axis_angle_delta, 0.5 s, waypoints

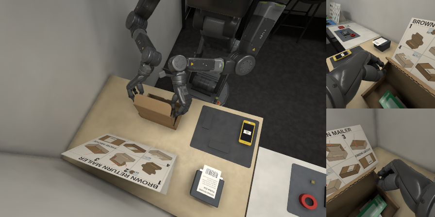R 589 -146 962, 52 34 -78, 60 -80 5, 0, tips 21 41 123, 24 57 128, 4 49 123, -12 52 120, -27 49 109. L 561 48 959, 59 -17 -79, -32 -95 -4, 0, tips 23 -42 123, 26 -58 127, 4 -49 123, -12 -53 121, -28 -50 109. Base. Camera 764 217 1637, -27 -31 -91, -50 86 -14

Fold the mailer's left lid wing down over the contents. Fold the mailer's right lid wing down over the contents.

right position: -3.0 0.7 -1.9; rotation: 0.19 -0.97 0.17 13.0; thumb: -0.2 2.3 -1.1; index: -0.5 -2.3 -0.9; middle: 0.0 -0.3 -0.1; ring: 0.0 0.0 0.0; little: 0.0 0.1 0.0
left position: -2.7 -1.6 -1.5; rotation: 0.16 -0.97 -0.18 13.6; thumb: -0.4 -2.4 -1.2; index: -0.6 2.3 -1.0; middle: 0.0 0.3 -0.2; ring: 0.0 0.1 0.0; little: 0.0 -0.1 0.0
base: 0.0 0.0 0.0
